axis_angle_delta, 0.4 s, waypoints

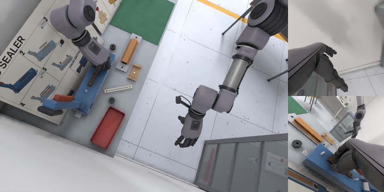R 349 -400 72, 13 -4 -99, 26 96 0, 14, tips 15 31 124, 22 61 126, 5 61 125, -11 40 67, -27 38 60. L 568 -19 -4, 0 0 -100, -100 0 0, 96, tips 15 12 123, 26 -105 124, 5 -106 125, -16 -106 122, -40 -102 103. Base. Camera 674 -308 774, -29 14 -95, -10 98 18

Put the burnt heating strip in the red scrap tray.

right position: 0.0 -0.2 0.6; rotation: -0.98 -0.10 -0.19 0.1; gripper: 0.0; thumb: 0.1 1.0 -0.3; index: 0.0 -0.6 -0.2; middle: 0.0 -0.7 -0.3; ring: 0.0 0.0 -0.5; little: 0.0 0.0 -0.3
left position: 0.0 0.0 0.1
base: 0.0 0.0 0.0
